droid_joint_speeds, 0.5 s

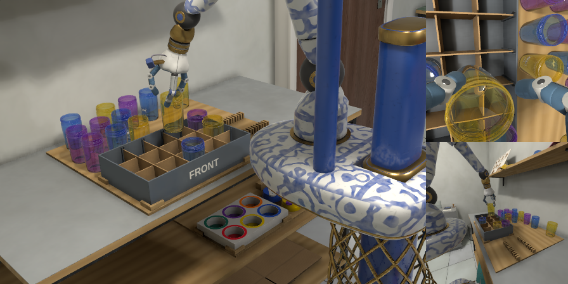R joints -28 12 -6 120 7 28 47, 479 183 246, 30 16 -94, 83 -52 18, 61, tips 0 -43 146, 24 14 144, -38 23 146. Torso joints 589. Base. Camera -712 1104 803, 66 -61 -43, -70 -72 -5

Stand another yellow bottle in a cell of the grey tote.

[-0.02, 0.00, 0.01, 0.03, -0.01, -0.02, 0.03, 0.68, 0.000, 0.000, 0.000, 0.000, 0.000, 0.000, 0.000, 0.000, 0.000, 0.000, 0.000, 0.000, 0.000]
